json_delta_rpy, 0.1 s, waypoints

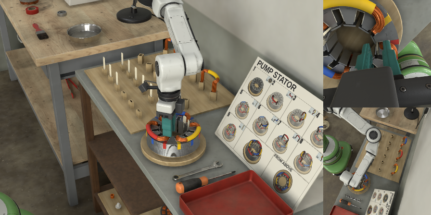R 551 -423 103, 0 0 -100, -78 -62 0, 21. Base. Camera -132 -1470 1007, 44 71 -55, 84 -54 -1

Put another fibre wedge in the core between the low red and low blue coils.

{"arm": {"position": {"x": -0.1, "y": 0.0, "z": 0.0}, "rotation": {"roll": 0.0, "pitch": -0.1, "yaw": 0.0}, "grip": 0.24}, "base": {"forward": 0.3, "left": -0.2, "turn_left": 0.0}}
